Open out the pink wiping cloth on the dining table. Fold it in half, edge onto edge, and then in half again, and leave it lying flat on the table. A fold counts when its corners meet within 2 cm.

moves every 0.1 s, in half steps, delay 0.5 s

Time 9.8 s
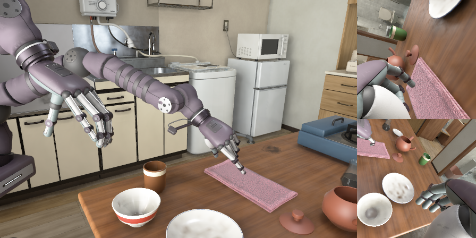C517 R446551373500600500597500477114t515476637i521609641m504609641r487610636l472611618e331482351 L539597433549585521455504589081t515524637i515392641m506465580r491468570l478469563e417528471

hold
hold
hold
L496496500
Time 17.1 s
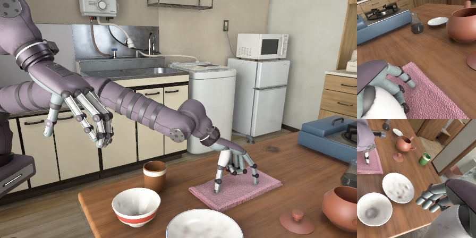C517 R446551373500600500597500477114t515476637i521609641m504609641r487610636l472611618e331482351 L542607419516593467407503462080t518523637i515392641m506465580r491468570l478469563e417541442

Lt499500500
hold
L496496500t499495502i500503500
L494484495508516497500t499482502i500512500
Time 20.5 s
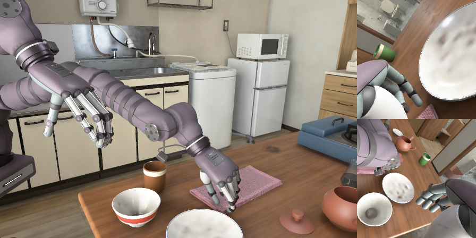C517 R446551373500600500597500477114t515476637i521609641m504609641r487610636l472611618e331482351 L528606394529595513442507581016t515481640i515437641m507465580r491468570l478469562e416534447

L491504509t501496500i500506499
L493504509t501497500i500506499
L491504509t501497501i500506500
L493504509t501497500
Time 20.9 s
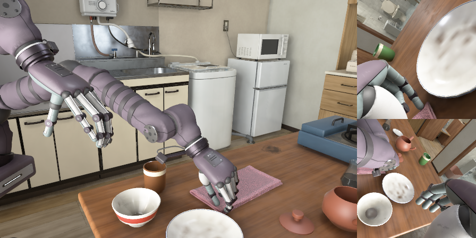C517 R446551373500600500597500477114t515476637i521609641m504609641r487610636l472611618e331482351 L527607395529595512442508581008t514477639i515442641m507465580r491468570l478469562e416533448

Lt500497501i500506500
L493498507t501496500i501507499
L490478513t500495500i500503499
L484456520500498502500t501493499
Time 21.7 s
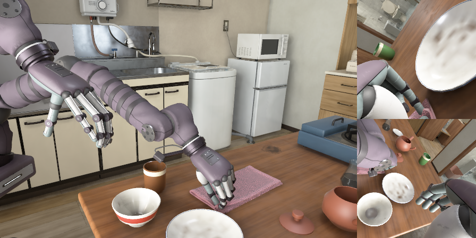C517 R446551373500600500597500477114t515476637i521609641m504609641r487610636l472611618e331482351 L525607397530595512442508581000t514469640i515452642m507465580r491468570l478469562e415530450

L453428563492486515500t504469487m500500496r500499496l500500497
L448444571492484517500m500500496r500499496l500499497
L445468572490484517500m500500496l500499497
L450488567492486515500m500500496r500499497l500499497
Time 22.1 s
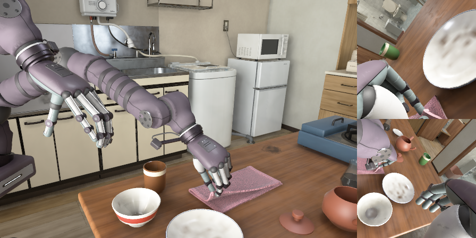C517 R446551373500600500597500477114t515476637i521609641m504609641r487610636l472611618e331482351 L522598401527596511441507580000t514468640i515452642m507465579r491468569l478469562e413523454

L465498544495490511500m500500496r500499497l500499497
L481498522497494506500m500500496r500499497l500499497
L493498507m500499496r500499497
Lr500498498l499499499
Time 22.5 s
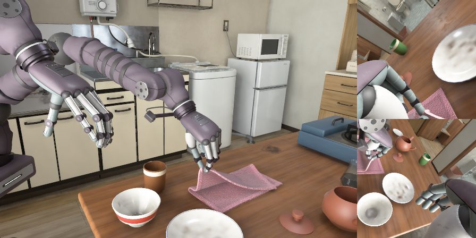C517 R446551373500600500597500477114t515476637i521609641m504609641r487610636l472611618e331482351 L514586412517598508433505574000t514468640i515453642m507464574r491467563l478468557e405510465

Lm500499497l499499499
Ll499498499
L488508515498498504500
L472522535495494507500
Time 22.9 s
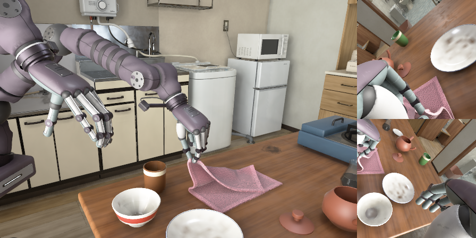C517 R446551373500600500597500477114t515476637i521609641m504609641r487610636l472611618e331482351 L508585418511599506429504571000t514468640i515453642m507464569r491466560l478467554e403507469

L460542554495490511500
L453556563492488513500
L453568563492486513500
L453576561493488511500
L460572552495490509500
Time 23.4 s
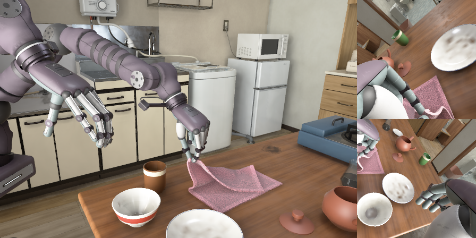C517 R446551373500600500597500477114t515476637i521609641m504609641r487610636l472611618e331482351 L508585419511599505429504570000t514468640i515453642m507462565r491464558l477465552e403507469

L465564542
L477544530
L486524517
hold
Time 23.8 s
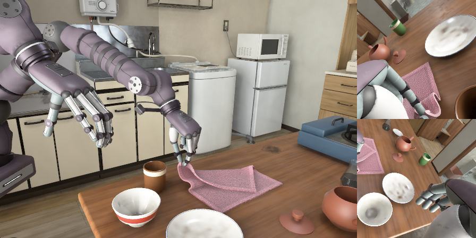C517 R446551373500600500597500477114t515476637i521609641m504609641r487610636l472611618e331482351 L501594428504600502425501566000t514468640i515453642m507463565r491464558l477464552e400505475

hold
hold
hold
L498494500t503476491i505526485m500501502r500500501l500501501
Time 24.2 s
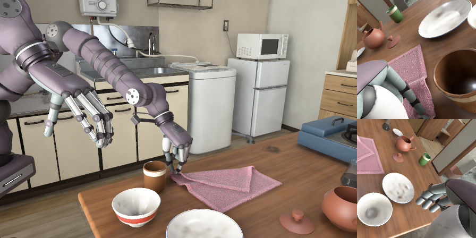C517 R446551373500600500597500477114t515476637i521609641m504609641r487610636l472611618e331482351 L495605435500600500422500562000t514468640i515453642m507463565r491464558l477464552e400505479

L498488500t501496497i501502495m500500505r500502506l501502505
L498482500t501515500i500483499m499500508r500504509l501504509
L498472500t500521500i499475499m499501508r500502507l501503508
L500464498502502498500t501523501i500475501r500501507l500501506
L509462493509504489500t500510500i500488500m500501506r500501504
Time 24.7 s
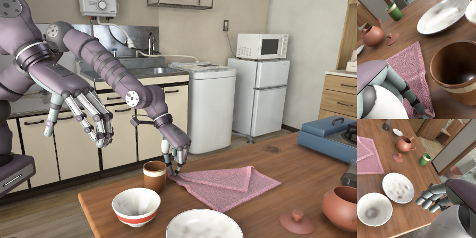C517 R446551373500600500597500477114t515476637i521609641m504609641r487610636l472611618e331482351 L495606436500600500422500562000t514468640i515453642m507463565r491464558l477464552e400505480

L520464486516508480500t500502500i500498500m500501505l500500501
L541470476523510472500i500502500
L564474467525512471500
L585482457526512469500
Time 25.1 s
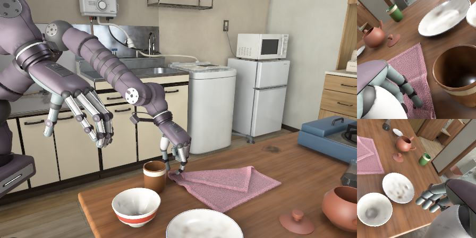C517 R446551373500600500597500477114t515476637i521609641m504609641r487610636l472611618e331482351 L495603436500600500422500562020t515483640i515433641m506464574r491467566l478468561e399504480

L600488453526510469500
L606494450523510470500
L611498448523510470500
L610502450523510470500
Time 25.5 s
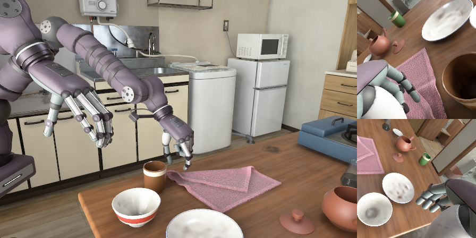C517 R446551373500600500597500477114t515476637i521609641m504609641r487610636l472611618e331482351 L501597434512599510425502566027t515489640i515428641m506465580r491468570l478468562e398502473

L610508450523510470500
L608514452524512468500
L602522455526512469500
L585530463524512468500
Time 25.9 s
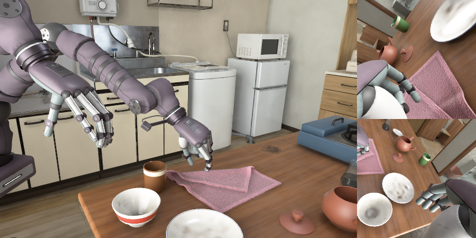C517 R446551373500600500597500477114t515476637i521609641m504609641r487610636l472611618e331482352 L516596428526594521429504570027t515488640i515428641m506465580r491468570l478468562e402507462

L564532471521510472500
L538524480514506479500
hold
hold
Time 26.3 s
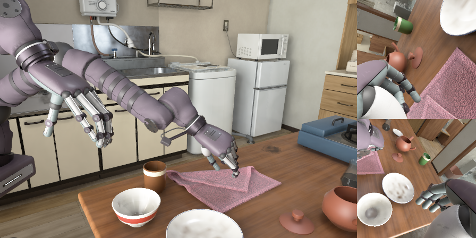C517 R446551373500600500597500477114t515476637i521609641m504609641r487610636l472611618e331482351 L535597420542585531434505575027t515488640i515428641m506465580r491468570l478468562e410520449

hold
hold
hold
hold
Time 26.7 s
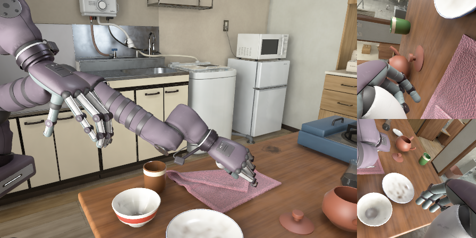C517 R446551373500600500597500477114t515476637i521609641m504609641r487610636l472611618e331482351 L546601416555575538439505579027t515488640i515428641m506465580r491468570l478468562e414535439

hold
L498500502
hold
hold
L497514508t500497500i500505500
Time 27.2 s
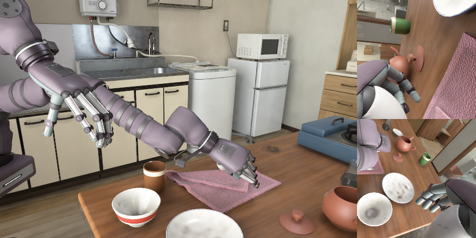C517 R446551373500600500597500477114t515476637i521609641m504609641r487610636l472611618e331482351 L547601416556574538439506579027t515488640i515428641m506465580r491468570l478468562e414537437

L499530512500502502500
L499538512i500505500
L499530508t500496500i500505500
L495518506i500505500
L493508507t500496500i500505500
L491504507t501496500i500505500
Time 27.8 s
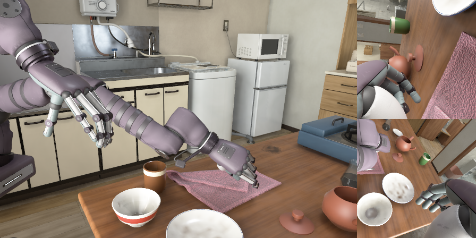C517 R446551373500600500597500477114t515476637i521609641m504609641r487610636l472611618e331482351 L547603416556574538439506579025t515487640i515430641m506465580r491468570l478468562e414537437

L493502509t501496500i500505500
L491502509t501496500i500505500
L491502509t502496500i500505500
L491500509t502496501i500505500
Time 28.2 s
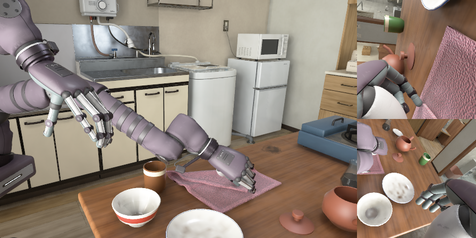C517 R446551373500600500597500477114t515476637i521609641m504609641r487610636l472611618e331482351 L547608417555574537439505579018t514484640i515437641m506465580r491468570l478468562e415539437

L491502509t502497501i500506500
L493502511t502496500i500506499
L493502509t502495500i500506500
L493502507t502496500i500506500
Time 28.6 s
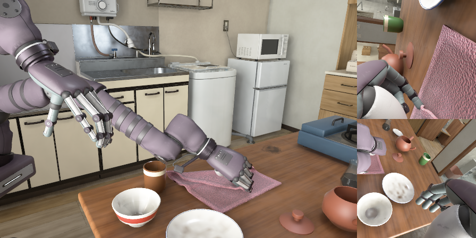C517 R446551373500600500597500477114t515476637i521609641m504609641r487610636l472611618e331482351 L545608419556574537440505579008t513477639i515443641m506465580r491468570l478468562e414537436

L495498507t502497501i500505500
L494482515t501496500i500507499
L495460530498498502500t501494500i500508499
L495438548493498505500t501493499i500504498
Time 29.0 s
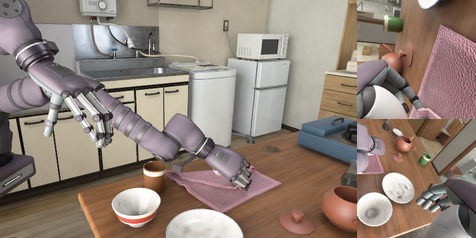C517 R446551373500600500597500477114t515476637i521609641m504609641r487610636l472611618e331482351 L544608420556574537440505579000t514471639i515449641m506465580r491468570l478468562e413536436

L495418560489500509500t502490497i502511495
L494410570486502513500t503478493i504522489m500500496r500499497l500499497
L494408574484502514500t505469488i507532482r500500496l500500497
L493414582482502518500t504466487i506534480r500500496l500500497
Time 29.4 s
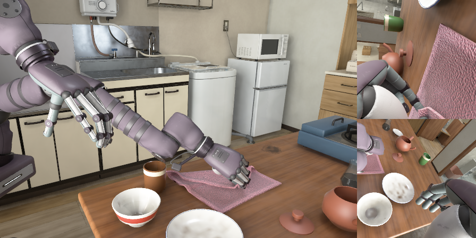C517 R446551373500600500597500477114t515476637i521609641m504609641r487610636l472611618e331482351 L544607421555574537439505579000t514470640i515451642m506465580r491468570l478468562e413535436

L492424590480502520500m500500496r500499496l500499497
L491448596478502520500r500499496l500499497
L492468592478504520500m500500496l500499497
L493486566482502514500m500500496r500499497l500499497
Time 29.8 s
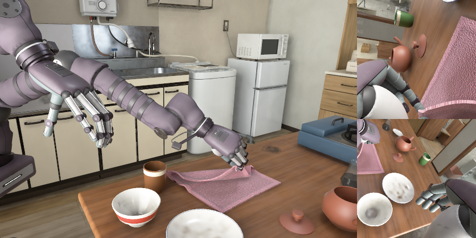C517 R446551373500600500597500477114t515476637i521609641m504609641r487610636l472611618e331482351 L543596430551579533439506579000t515469640i516452642m506465578r491468568l478468561e413526450

Lr500499497l500499497
Lm500500496r500499497l500499497
Lm500499496r500499497l499499498
Lr500498498
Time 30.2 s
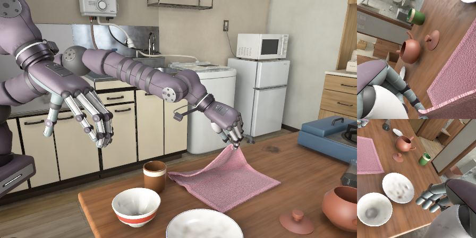C517 R446551373500600500597500477114t515476637i521609641m504609641r487610636l472611618e331482351 L542585444543587524439509579000t514468640i515452642m506465573r491467563l478467557e414524471

Lm500499498l499499499
Lm500499499
Lm500499499
L498498496
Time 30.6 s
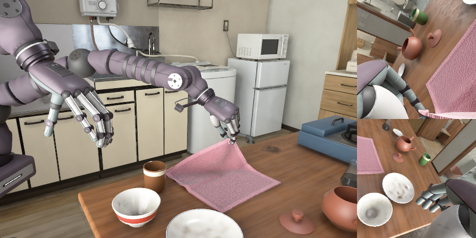C517 R446551373500600500597500477114t515476637i521609641m504609641r487610636l472611618e331482351 L541584450539590518439510579000t514468640i515452642m507464569r491466559l478466553e415526479

hold
hold
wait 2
L495510526493500505500
L494526554489502511500
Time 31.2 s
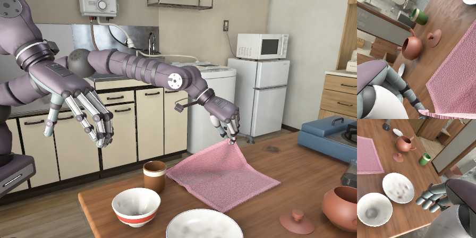C517 R446551373500600500597500477114t515476637i521609641m504609641r487610636l472611618e331482351 L541585450539590518439510578000t514468640i515452642m507462566r491464558l477465552e415527479

L491548578484502514500
L491562583482502516500
L491572579482502514500
L492578574484502514500
L493572562
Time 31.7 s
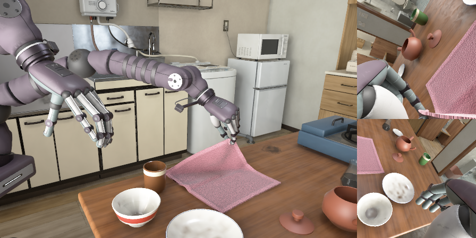C517 R446551373500600500597500477114t515476637i521609641m504609641r487610636l472611618e331482351 L541585450538591518439510578000t514468640i515452642m507462566r491464558l477465552e415527479

L492562549
L493538529
hold
hold
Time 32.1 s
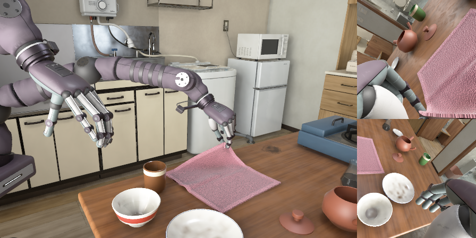C517 R446551373500600500597500477114t515476637i521609641m504609641r487610636l472611618e331482351 L540594462531595509439512578000t514468640i515452642m507462566r491464558l477465552e417535487

L498498500
hold
hold
L498494500t504471489i506530483m500500501r500500501l500500501
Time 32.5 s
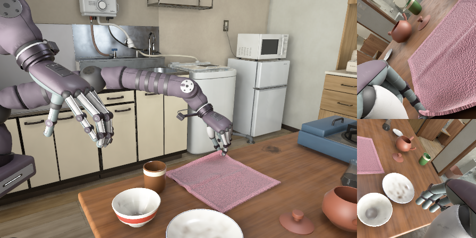C517 R446551373500600500597500477114t515476637i521609641m504609641r487610636l472611618e331482351 L539606471527596505439513578000t514468640i515452642m507462566r491464558l477465552e419543492

L498490500t502488495i502511492m500499504r500502505l501502504
L498484500t501507499i500490498m500504508r500502506l501503508
L498478500t502514500i500482499m500503512r501504509l500501507
L498470500t502517501i500481500m500502509r500502508l500501506
L497462494t501511500i500488500m500499506r500501506l500501504
L492458467500500502500t500503500i500497500e497482490
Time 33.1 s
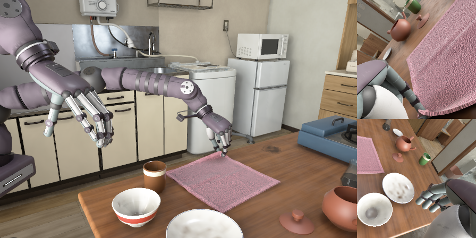C517 R446551373500600500597500477114t515476637i521609641m504609641r487610636l472611618e331482351 L539606472527596505439513578000t514468640i515452642m507462566r491464558l477465552e419543492

L487460436502500504500i500501500e496474479
L481468403502502504500i500502500
L479474385504502504500
L476484374
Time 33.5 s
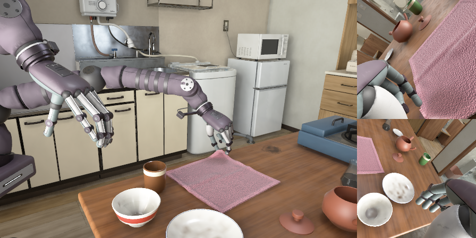C517 R446551373500600500597500477114t515476637i521609641m504609641r487610636l472611618e331482351 L539603472527596505439513578018t515482640i515433641m507465578r491468569l477467561e419542492

L476490371
L476494371502500502500
L476496373502502502500
L476498371502502502500
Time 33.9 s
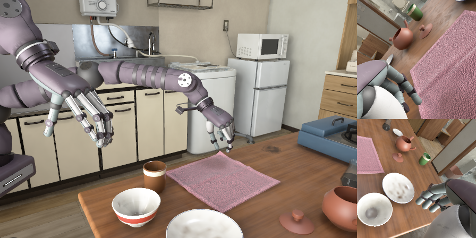C517 R446551373500600500597500477114t515476637i521609641m504609641r487610636l472611618e331482351 L537597462525597505439512578019t515483640i515433640m507465580r491468570l478468563e418538489

L476502371502502502500
L476506371
L476510373502500502500
L476514374502502502500
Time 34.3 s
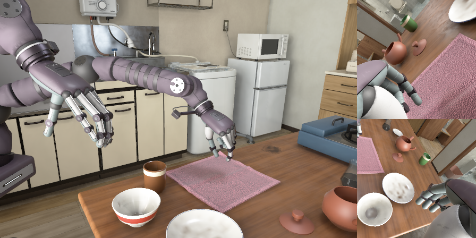C517 R446551373500600500597500477114t515476637i521609641m504609641r487610636l472611618e331482351 L533595441524597506439510579019t515483640i515434640m507465580r491468570l478468563e417532482

L478518379502502502500
L480524395502502502500
L485526418502500502500
L490520449
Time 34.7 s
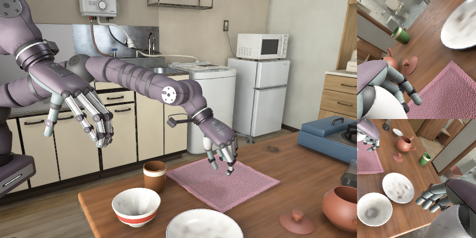C517 R446551373500600500597500477114t515476637i521609641m504609641r487610636l472611618e331482351 L530596420522597507439508579019t515483640i515434640m507465580r491468570l478468563e418530470

hold
hold
hold
hold
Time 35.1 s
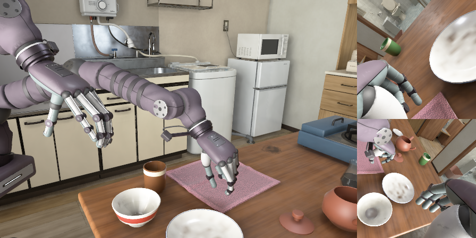C517 R446551373500600500597500477114t515476637i521609641m504609641r487610636l472611618e331482351 L527600401520598508440506580019t515483640i515434640m507465580r491468570l478468563e418533458

hold
hold
L498496504
hold
hold
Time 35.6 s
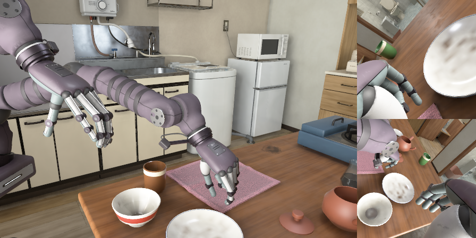C517 R446551373500600500597500477114t515476637i521609641m504609641r487610636l472611618e331481351 L526602396520598508440506580019t515483640i515434640m507465580r491468570l478468563e418535453

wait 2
L496516502500502500500
L494532503
L493540505
L496534504500502500500
hold
L498510502
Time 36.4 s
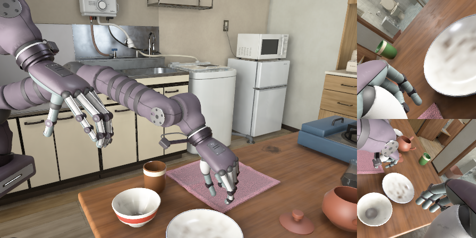C517 R446551373500600500597500477114t515476637i521609641m504609641r487610636l472611618e331482351 L526602397520598508440506580019t515483640i515434640m507465580r491468570l478468563e418535453

L498506502
Lt500499500
hold
hold
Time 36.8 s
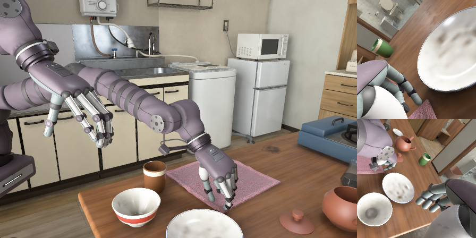C517 R446551373500600500597500477114t515476637i521609641m504609641r487610636l472611618e331482351 L525607397520598508441506580019t515483640i515434640m507465580r491468570l478468563e418536454

L496508504t500495500i500504500
L495510506
L493512507i500504500
L493512507t501496500i500505500
L493510509t501496500
L493510509i500505500
L493510509t501497500i500505500
